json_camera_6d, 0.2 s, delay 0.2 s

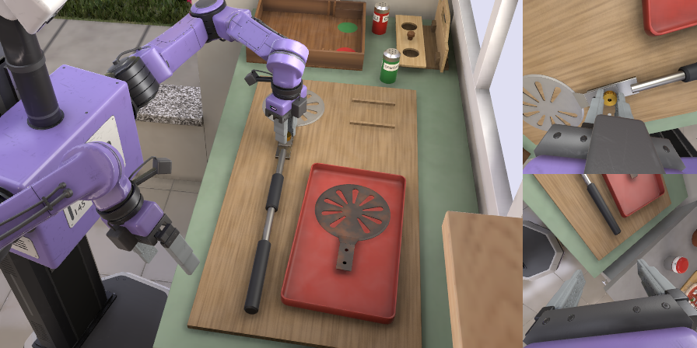R -152 138 971, 43 69 59, 76 8 -65, 94. L 57 -95 1401, 1 71 71, -62 56 -55, 24. Camera 969, -1 -71 -71
{"right": {"position": [-0.152, 0.138, 0.971], "rotation": [0.492, -0.722, 0.486, 0.757, 0.080, -0.648], "gripper": 0.094}, "left": {"position": [0.057, -0.095, 1.401], "rotation": [0.787, 0.433, -0.440, -0.617, 0.561, -0.552], "gripper": 0.024}}

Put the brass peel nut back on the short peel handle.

{"right": {"position": [-0.152, 0.138, 0.971], "rotation": [0.492, -0.722, 0.486, 0.757, 0.079, -0.648], "gripper": 0.094}, "left": {"position": [0.057, -0.095, 1.401], "rotation": [0.600, 0.563, -0.568, -0.800, 0.429, -0.420], "gripper": 0.000}}
